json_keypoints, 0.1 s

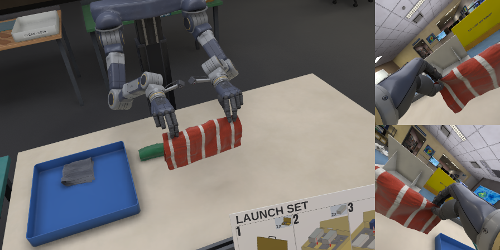R 725 -109 236, 57 -1 -82, 82 -1 57, 1, tips 17 37 125, 24 53 125, 7 53 125, -10 43 56, -22 42 51. L 728 108 236, 57 -1 -82, -82 1 -57, 1, tips 16 -34 124, 24 -49 125, 6 -50 125, -10 -43 56, -22 -42 51. Base. Camera 1567 -264 916, -77 19 -60, 31 95 -10
{"right": {"points": [656.6, -108.2, 334.9, 716.7, -109.2, 230.5, 733.9, -109.4, 242.5], "thumb": [16.8, 36.7, 124.6], "index": [23.7, 53.0, 125.2], "middle": [6.7, 52.5, 125.2], "ring": [-10.5, 42.7, 55.8], "little": [-21.9, 41.8, 51.2]}, "left": {"points": [659.7, 109.1, 334.6, 719.6, 108.0, 230.1, 736.6, 107.7, 241.9], "thumb": [16.0, -33.8, 124.2], "index": [24.3, -49.3, 125.3], "middle": [6.1, -49.6, 125.5], "ring": [-10.4, -43.1, 55.6], "little": [-22.0, -41.8, 51.0]}, "base": [0.0, 0.0, 0.000]}

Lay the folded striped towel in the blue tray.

{"right": {"points": [656.3, -108.3, 335.1, 716.8, -109.3, 231.0, 733.2, -109.5, 242.5], "thumb": [16.5, 52.6, 118.7], "index": [22.0, 46.1, 122.4], "middle": [5.6, 46.7, 122.1], "ring": [-10.7, 42.8, 55.5], "little": [-21.4, 41.6, 51.4]}, "left": {"points": [659.3, 109.2, 335.0, 719.6, 108.1, 230.7, 736.0, 107.9, 242.1], "thumb": [16.4, -49.0, 119.1], "index": [22.0, -42.7, 123.1], "middle": [5.4, -42.6, 121.8], "ring": [-10.6, -42.7, 55.6], "little": [-21.6, -41.8, 50.9]}, "base": [5.7, -63.5, 0.000]}
